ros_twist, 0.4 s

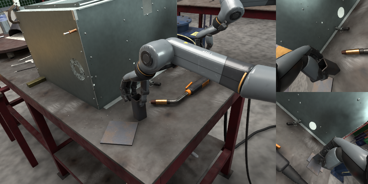R 694 53 97, -1 -1 -100, 100 7 -1, 0, tips 17 36 123, 24 52 125, 6 51 124, -13 49 121. L 711 491 83, 3 17 -98, -98 22 1, 39, tips 17 -20 124, 26 -75 125, 6 -75 125, -15 -71 121. Camera 258 909 510, 61 -58 -54, -73 -67 -11

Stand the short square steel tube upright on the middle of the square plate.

right_twist: {linear: {x: 0.105, y: -0.048, z: -0.057}, angular: {x: 0.00, y: 0.00, z: 0.00}}
right_gripper: {position: 0.000}
right_thumb: {thumb_x: 0.000, thumb_y: 0.000, thumb_z: 0.000}
right_index: {index_x: 0.000, index_y: 0.000, index_z: 0.000}
right_middle: {middle_x: 0.000, middle_y: 0.000, middle_z: 0.000}
right_ring: {ring_x: 0.000, ring_y: 0.000, ring_z: 0.000}
left_twist: {linear: {x: -0.002, y: 0.000, z: -0.028}, angular: {x: 0.00, y: 0.00, z: 0.00}}
left_gripper: {position: 0.020}
left_thumb: {thumb_x: 0.004, thumb_y: -0.055, thumb_z: -0.016}
left_index: {index_x: -0.003, index_y: 0.041, index_z: -0.009}
left_middle: {middle_x: 0.000, middle_y: 0.022, middle_z: -0.005}
left_ring: {ring_x: 0.000, ring_y: 0.004, ring_z: 0.000}
